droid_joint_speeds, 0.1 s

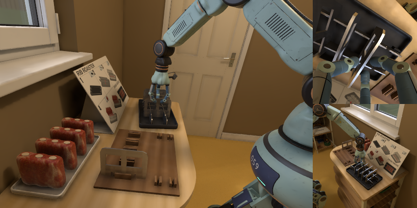R joints 37 39 89 7 46 -139, 431 -337 112, 0 0 -100, -13 99 0, 23, tips 0 -20 146, 17 10 146, -16 10 146. Torso joints 277. Base. Camera 445 455 435, -1 -92 -40, -99 -4 10

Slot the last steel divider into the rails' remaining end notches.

[0.01, -0.13, -0.02, -0.01, 0.15, 0.01, 0.83, 0.000, 0.000, 0.000, 0.000, 0.000, 0.000, 0.000, 0.000, 0.000, 0.000, 0.000, 0.000, 0.00]
